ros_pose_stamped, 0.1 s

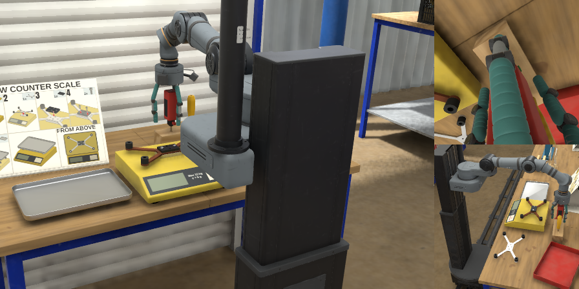R 725 -53 119, 0 -1 -100, 97 24 0, 85. Base. Camera -966 716 768, 80 -46 -37, -49 -87 3
pose: {position: {x: 0.7245, y: -0.0530, z: 0.1192}, orientation: {x: 0.618, y: 0.786, z: -0.003, w: 0.000}}
gripper: {position: 0.0847}
base: {forward: 0.0000, left: 0.0000, turn_left: 0.000}

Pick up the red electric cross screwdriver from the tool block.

pose: {position: {x: 0.7256, y: -0.0521, z: 0.1202}, orientation: {x: 0.618, y: 0.786, z: -0.003, w: 0.001}}
gripper: {position: 0.0547}
base: {forward: 0.0000, left: 0.0001, turn_left: 0.000}
